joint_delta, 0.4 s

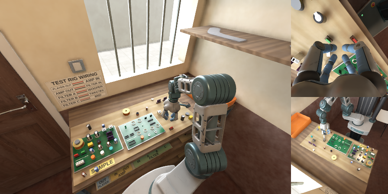R joints 82 -63 15 115 -1 50 -108, 412 -269 72, -1 1 -100, -1 100 1, 29, tips 0 -24 157, 24 0 158, 0 24 157, -24 0 158. Torso joints 576. Base. Camera 15 124 716, 67 -35 -65, -46 -89 0

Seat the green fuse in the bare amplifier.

R502560549436507511433501t500501500i500500500m500499500r500500500
